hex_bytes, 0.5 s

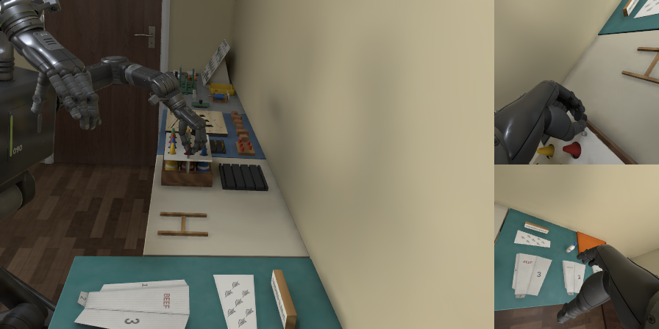R -290 245 760, 0 100 0, 95 0 -32, 96, tips 15 -12 123, 21 106 124, 4 106 125, -13 107 122, -28 104 102. L -129 532 1402, 6 100 -2, -94 6 34, 12, tips 15 -32 124, 24 -58 126, 6 -59 125, -10 -43 56, -22 -42 51. Base. Camera 680, 4 38 93, 99 -10 0

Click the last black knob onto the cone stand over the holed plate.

8018008008008008000008008008008008008008008008008008008008008008007658BF838806804800FFF800800800800800800800800800800800800800800800800800800
